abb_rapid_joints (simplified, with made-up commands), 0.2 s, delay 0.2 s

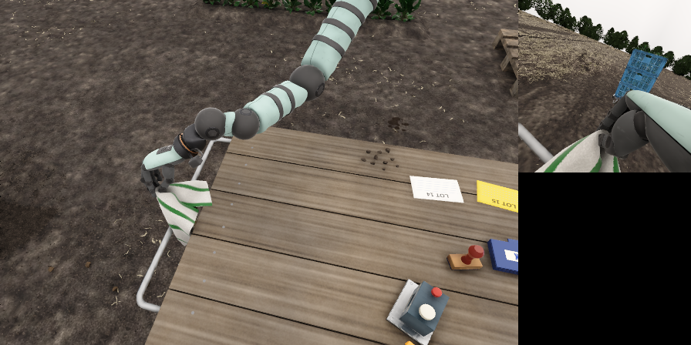R joints 28 43 60 37 -47 14, 612 -458 944, 37 -15 -92, 21 -95 23, 0, tips 14 39 123, 21 50 125, 5 51 125, -11 47 122, -28 49 109. Torso joints 272. Camera 1002 -68 1606, -60 -17 -78, -24 97 -3
MoveAbsJ [28.5,43.0,60.3,36.8,-47.4,13.6], v10, fine, tool0;
g_MoveTo 0.0;
Set_thumb [13.8,39.1,123.5];
Set_index [20.7,50.3,125.4];
Set_middle [5.0,50.8,124.8];
Set_ring [-10.7,46.6,122.0];
Set_little [-28.4,48.5,108.8];
Set_torso [272.3];

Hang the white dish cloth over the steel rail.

MoveAbsJ [34.4,44.7,46.9,22.4,-33.6,24.8], v300, fine, tool0;
Set_thumb [19.0,69.8,108.5];
Set_index [19.5,31.1,115.8];
Set_middle [5.0,41.7,120.2];
Set_ring [-10.7,47.1,122.0];
Set_little [-28.8,48.9,108.8];
